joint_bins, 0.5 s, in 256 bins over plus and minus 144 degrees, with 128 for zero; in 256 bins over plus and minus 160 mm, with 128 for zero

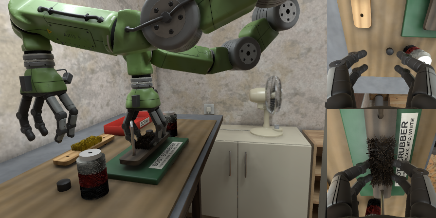R joints -36 -7 44 65 135 127 -9, 419 49 67, 0 0 -100, -100 -1 0, 41, tips 18 -28 145, 18 29 146, -18 29 146, -18 -28 146. L joints 4 9 46 49 132 132 129, 574 229 133, 0 0 -100, -100 -1 0, 63, tips 18 40 147, 18 -39 146, -18 -40 147, -18 39 146. Torso joints 847. Base. Camera 151 604 267, 34 -92 -18, -94 -34 -6

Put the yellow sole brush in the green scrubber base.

128 125 140 127 118 142 118 52 128 128 128 128 128 128 128 128 128 128 128 128 128 128 128 128 128 128 128 129 128 128 128 128 128 128 128 128 128 128 128 128 128 128 128 128
